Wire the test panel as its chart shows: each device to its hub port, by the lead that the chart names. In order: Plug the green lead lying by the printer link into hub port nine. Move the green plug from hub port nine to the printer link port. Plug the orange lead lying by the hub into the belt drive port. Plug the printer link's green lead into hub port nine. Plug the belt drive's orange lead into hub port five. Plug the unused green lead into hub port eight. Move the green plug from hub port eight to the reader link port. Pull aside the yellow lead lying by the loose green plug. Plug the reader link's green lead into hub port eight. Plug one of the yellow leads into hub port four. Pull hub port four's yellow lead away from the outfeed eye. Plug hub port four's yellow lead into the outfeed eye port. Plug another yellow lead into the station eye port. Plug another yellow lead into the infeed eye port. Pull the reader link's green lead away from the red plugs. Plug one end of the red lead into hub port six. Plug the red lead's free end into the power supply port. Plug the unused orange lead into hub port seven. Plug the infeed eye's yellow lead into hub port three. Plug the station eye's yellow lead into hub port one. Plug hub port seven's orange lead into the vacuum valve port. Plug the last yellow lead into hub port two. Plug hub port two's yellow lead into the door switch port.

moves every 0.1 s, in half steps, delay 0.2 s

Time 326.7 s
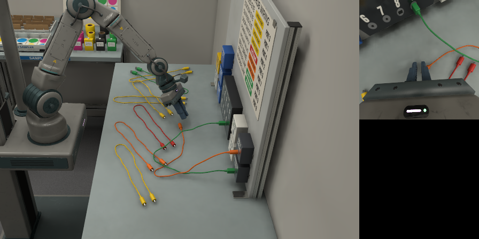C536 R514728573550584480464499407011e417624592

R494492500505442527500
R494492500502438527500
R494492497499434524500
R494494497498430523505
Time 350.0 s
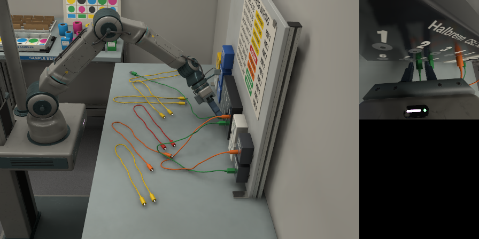C536 R549722568559572463503452412029e442636576

R500500500552498503500
R500500500537498502500
R499502501521500501500
R500502500510500501500
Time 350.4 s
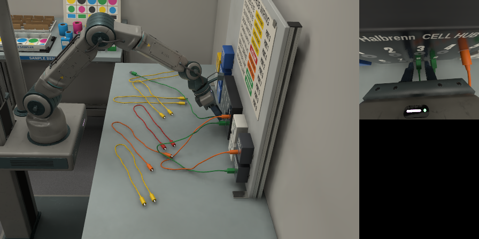C536 R549722568557582496504493400029e440632555

hold
hold
hold
hold
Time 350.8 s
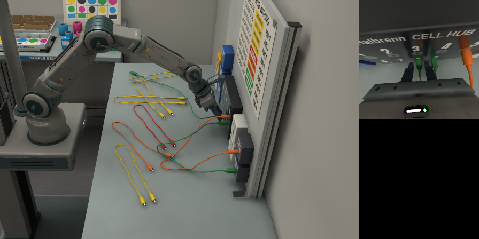C536 R549722568557582502504499400029e440633550

R500500500501500499491
R500500500503498500471
R500500500
hold
hold
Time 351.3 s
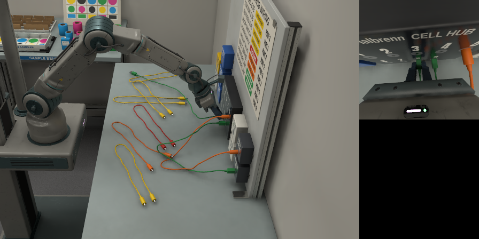C536 R549722568557582503505500400013e440633549

hold
R497500500
R492500500
R483500500
R476500499
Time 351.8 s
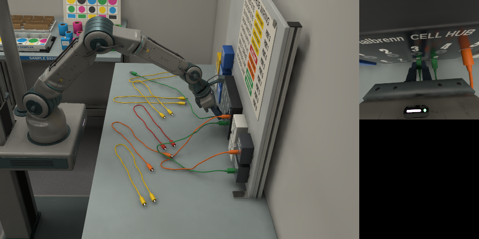C536 R549722568557582503505501400013e440633549

R467500499
R462498497
R446490493e458470498
R423480485e436458494
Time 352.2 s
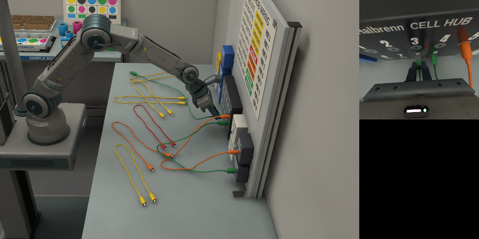C536 R545722568557582504505501400013e437631549

R403482463e420452485
R397490437e415458474
R403502410e420470457
R417508396e431482442
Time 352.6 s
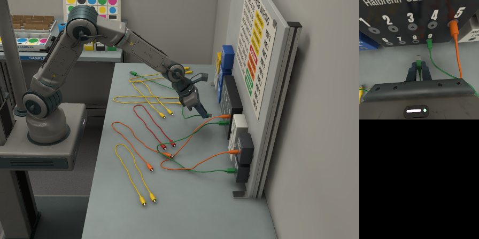C536 R531719564557582503505500400013e425623548

R459512384
R507514380
R557514388
R588514407
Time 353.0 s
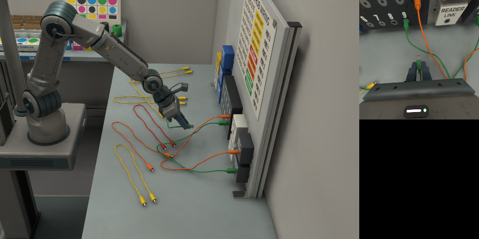C536 R515720544557582503505500400013e412619537

R597516433
R592520455
R573522473
R556520487
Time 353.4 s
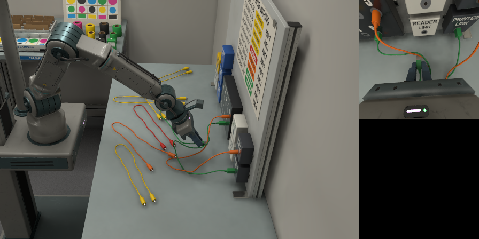C536 R530723525556582504506501400013e422630521

R537516496
R521508501
R510504501
hold
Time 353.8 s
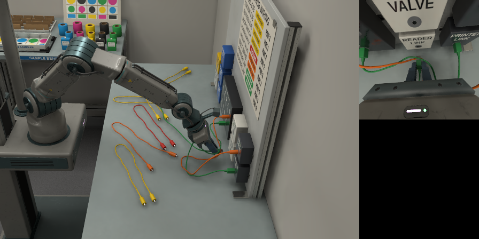C536 R542727522557582503505500400013e432638519

hold
hold
hold
R507496498
R514490497501502499500
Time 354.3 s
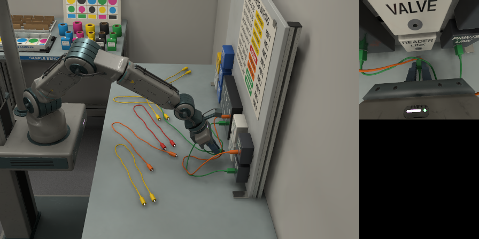C536 R544728522557582503505500400013e433639519

R518490498
R517492500
R513496501
R511498500
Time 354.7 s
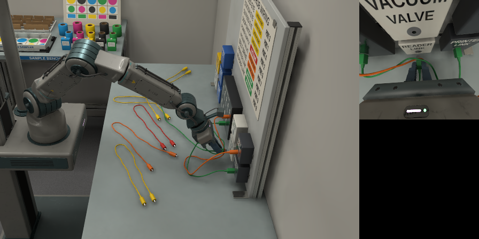C536 R546726522557582503504501400013e434639519

R510500498
R511502500
R513500501
R513502501
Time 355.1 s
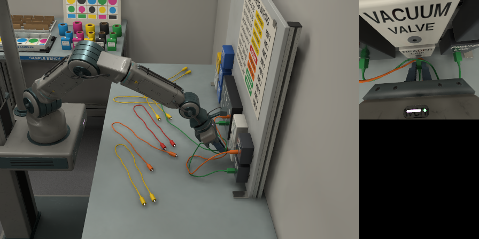C536 R548726522557582503504501400013e435641519

R511502500
hold
R506502503
hold
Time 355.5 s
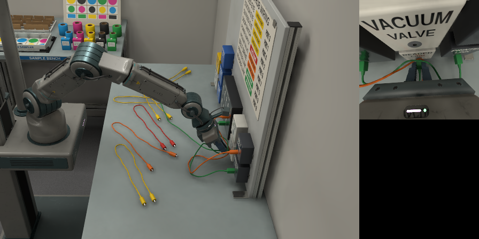C536 R550726522557582503504501400013e436642519

R507502501
R516502501
R523504499
R524504501
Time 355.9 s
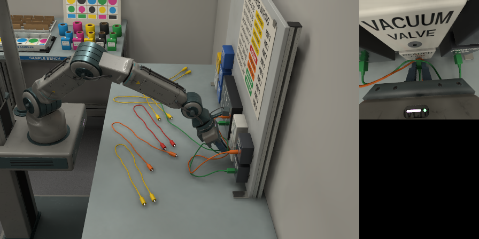C536 R550726522557582503504501400013e437642520

R521504501e510514493
R518504501e507512493
R517502500
R507502501
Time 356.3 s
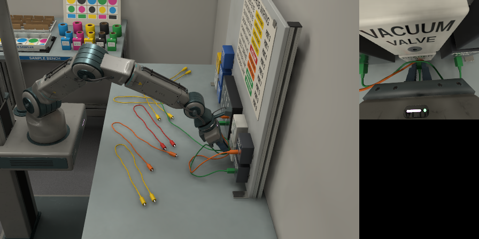C536 R551726522556583503504501400013e438644519

R497500500
hold
R497500500
R497500500
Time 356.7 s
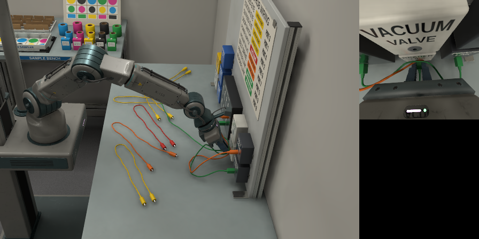C536 R551726522557582503504501400013e437643519

hold
R497500500500498500512
hold
hold
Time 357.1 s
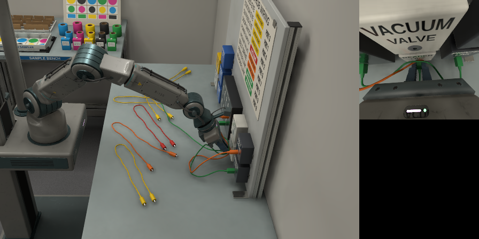C536 R551726522558582503504501400014e437643519

hold
R500498500
R493492499
R484482499
R467464499
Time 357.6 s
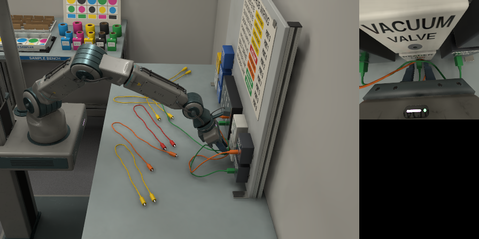C536 R551726522558582503505501400025e437643518

R451448503
R431436520500496503500
R419434544500492506500
R414440573500488508500
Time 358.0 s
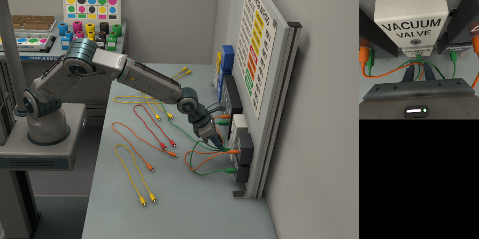C536 R545719522558582503505501400025e430637519

R413450597499484510500
R418462612499482513500
R421468618499480513500
R425472619499480513500
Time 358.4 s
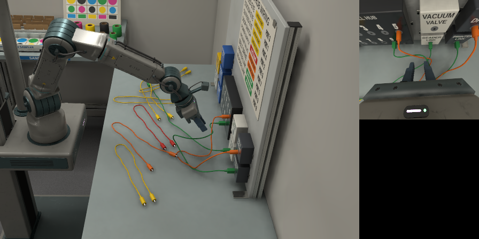C536 R528707534554584507512500401025e415625526

R428476622498478514500e462474549
R432482626498478514500e471480545
R437488627498478514500e480484544
R438492632496478513500e488486544
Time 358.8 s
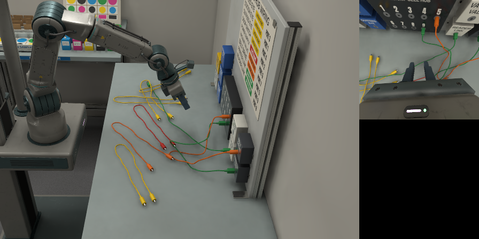C536 R512702558545588512526500403025e405617537

R442496633495478514500
R447502634495478514500
R452504634495478514500
R456510635493478513500
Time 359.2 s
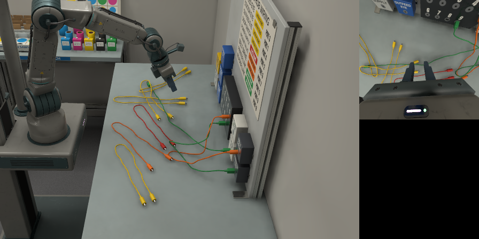C536 R499700584535593515540500408025e403614546

R462514635493478513500
R469526637493478510500e583530526
R478534633493478510500
R489552625493478510500
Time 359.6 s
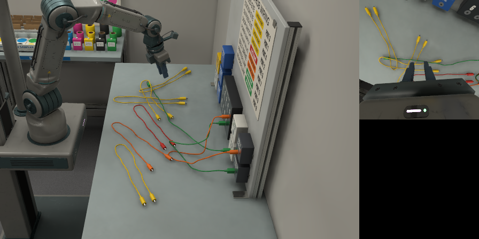C536 R490702612523596515553500415025e411616552

R496566612493480510500
R498578584493482507500
R498580554494486506500
R499572527497490503500
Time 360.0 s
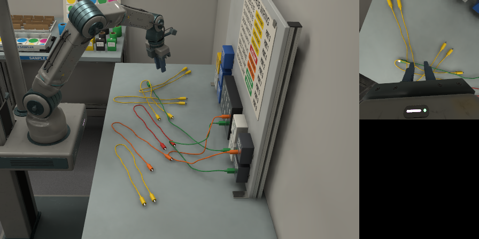C536 R487712637514598512565500424025e431626561

R500558511499494501500
R500538500
R499522499e514512500
R501510499500500500500e510508496
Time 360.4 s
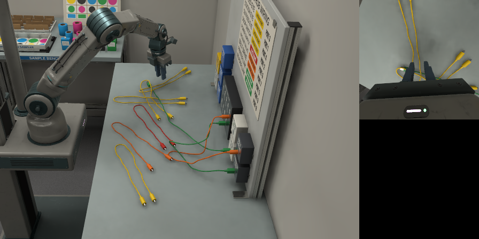C536 R487726645510599510571500430025e441634569

hold
hold
hold
R500500500
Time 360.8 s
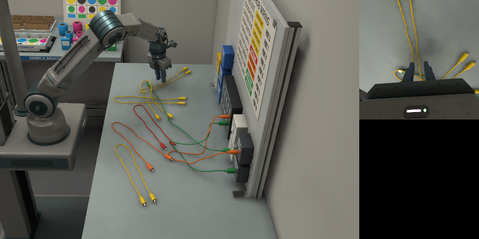C536 R487729645510599510571500430025e443635569

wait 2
R499508499500500500497
R499516499500498500491
R499526499
R500532500
R500530500499500501500
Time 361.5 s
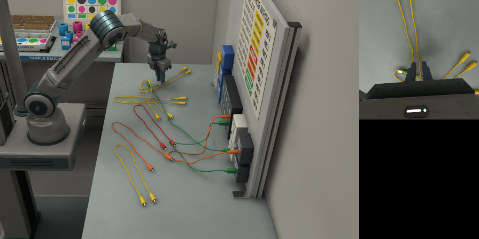C536 R486731645510599510572500430016e443636569

R500522500
R500514500
R500510500
hold
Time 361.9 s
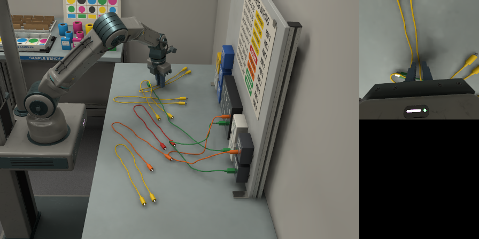C536 R486736645509599510572500431016e445638570

hold
hold
R500500497500500500484
hold
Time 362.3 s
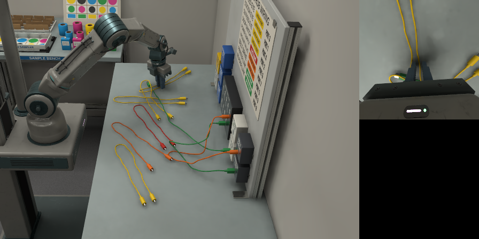C536 R486738645509599510572500431016e446638570

hold
hold
R500498500
R500494500
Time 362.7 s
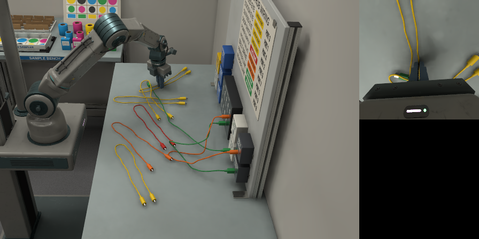C536 R486738645509599510572500431003e446638570

R500488500
hold
R500496500
hold
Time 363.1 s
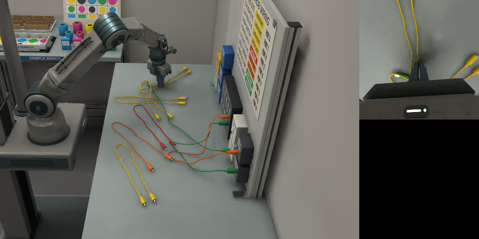C536 R487736645509599510572500431003e445638570

hold
R499488501
R496474502
R492452503
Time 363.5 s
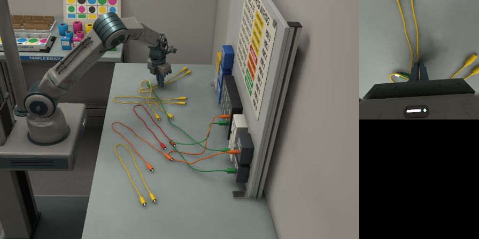C536 R486736645509599510572500431003e445638570

R486438503
R468434505
R449444507
R431466509e459468494
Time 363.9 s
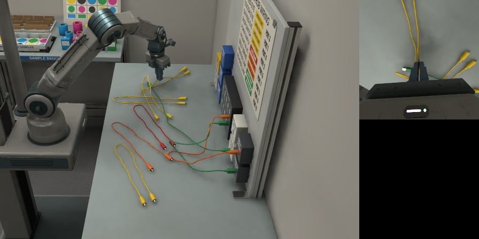C536 R484726645510599510572500431003e441634569

R422486509
R418498508
R417500512
R423506520
